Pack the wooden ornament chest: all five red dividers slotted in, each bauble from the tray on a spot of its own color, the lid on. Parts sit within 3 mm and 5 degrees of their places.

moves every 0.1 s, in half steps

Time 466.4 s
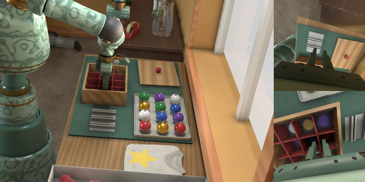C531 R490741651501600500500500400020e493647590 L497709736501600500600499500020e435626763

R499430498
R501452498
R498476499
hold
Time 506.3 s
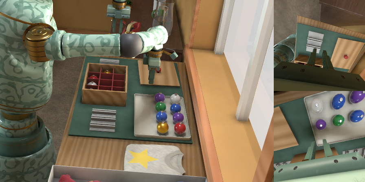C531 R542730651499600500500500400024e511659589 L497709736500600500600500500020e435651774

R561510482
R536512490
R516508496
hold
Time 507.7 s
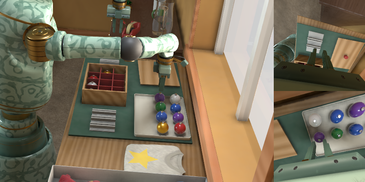C531 R551737648500600500500500400024e511664591 L497709736500600500600500500020e435651774

R500532500
R498524499
R498514499
R498506499502500501500
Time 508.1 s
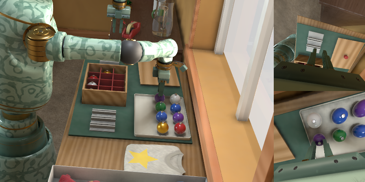C531 R551742648500600500500500400024e511667591 L497709736500600500600500500020e435651774

hold
R500498500
R500498500500500500483
hold
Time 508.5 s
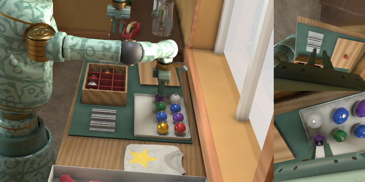C531 R551742648500600500500500400022e511667591 L497709736500600500600500500020e435651774

hold
hold
hold
hold
R498490499
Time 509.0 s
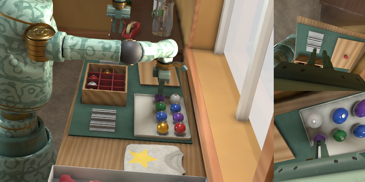C531 R551742648500600500500500400009e511667591 L497709736500600500600500500020e435651774

R498472499
R498442499
R493420502
R475416507
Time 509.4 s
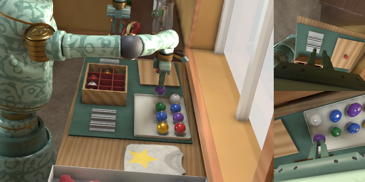C531 R550729648500600501500501400009e511661590 L497709736500600500600500500020e435651774

R453430518
R430454528
R411478535
R397492539e497482510
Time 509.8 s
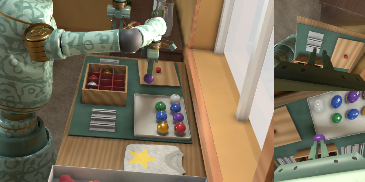C531 R537721654500600501500501400009e510654588 L497709736500600500600500500020e435651774

R395498541
R395500541
R397500541
R397500541
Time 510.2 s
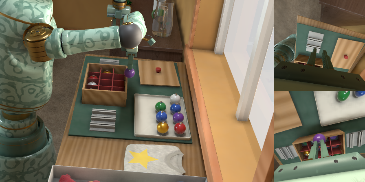C531 R516721663501600501500501400009e509651592 L497709736500600500600500500020e435651774

R395500541
R399502540
R413506535
R437512526
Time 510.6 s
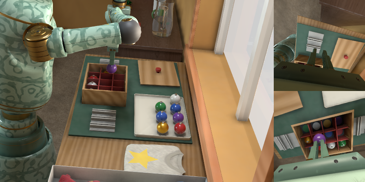C531 R493722673500600500500500400009e509652602 L497709736500600500600500500020e435651774

R460514516
R481510507500500500500
hold
hold
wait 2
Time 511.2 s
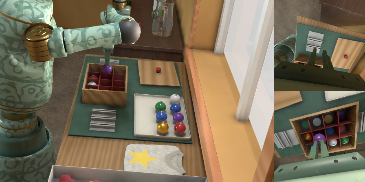C531 R490724674500600500500500400009e508653606 L497709736500600500600500500020e435651774

hold
hold
R499504498
R499512498498500499500
R498524499
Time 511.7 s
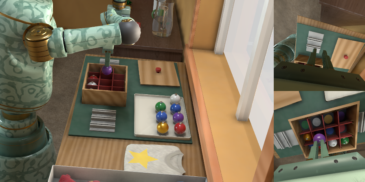C531 R490725674500600500500500400009e509654606 L497709736500600500600500500020e435651774

R498534499
R498544499
R500552500
R500548500
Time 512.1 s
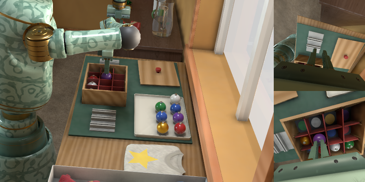C531 R490736674500600499500499400009e509660608 L497709736500600500600500500020e435651774

R500540500
R499528498
R498516499502500501511
R498506499
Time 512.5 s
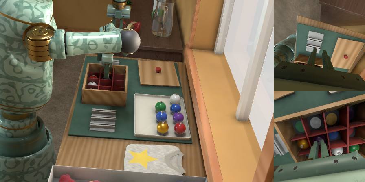C531 R490741674500600500500500400009e509664608 L497709736500600500600500500020e435651774

R500502500500500500500
hold
hold
hold
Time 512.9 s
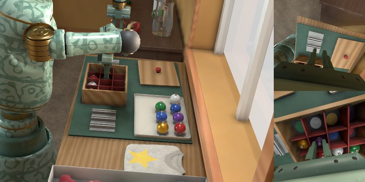C531 R490741674500600500500500400020e509664608 L497709736500600500600500500020e435651774

hold
hold
R498484499
R501468498
R506450493
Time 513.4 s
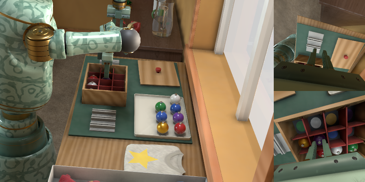C531 R490738674500600500500500400020e509662608 L497709736500600500600500500020e435651774

R516444486
R539460472
R562480457500500500504
R582494444
